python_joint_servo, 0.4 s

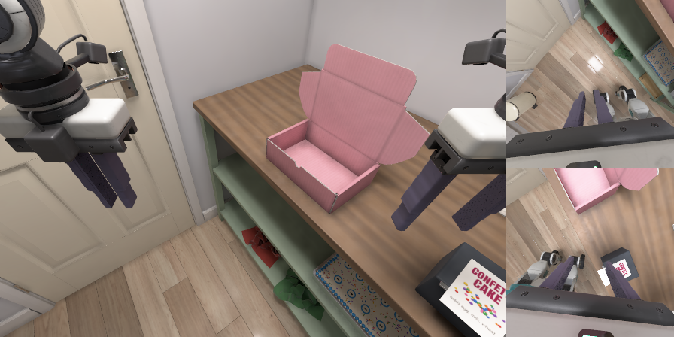R joints 118 65 -95 128 -68 98 -115, 328 -254 1057, 0 0 -100, 0 -100 0, 78. L joints 116 53 -101 118 109 -92 64, 379 217 1038, -1 0 -100, 0 -100 0, 22. Torso joints 372. Base. Head 0 46. Camera 151 0 1342, 70 0 -72, 0 -100 0
right.servo_j([2.060, 1.133, -1.664, 2.241, -1.191, 1.711, -2.016])
right.gripper.move(0.078)
left.servo_j([2.026, 0.929, -1.762, 2.068, 1.896, -1.602, 1.116])
left.gripper.move(0.022)
torso.move(0.372)
base.move(0.000, 0.000, 0.000)
head.move(0.000, 0.801)

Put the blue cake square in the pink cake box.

right.servo_j([2.058, 1.125, -1.664, 2.236, -1.192, 1.711, -2.014])
left.servo_j([2.027, 0.934, -1.762, 2.071, 1.894, -1.602, 1.113])
base.move(0.000, 0.000, -0.085)
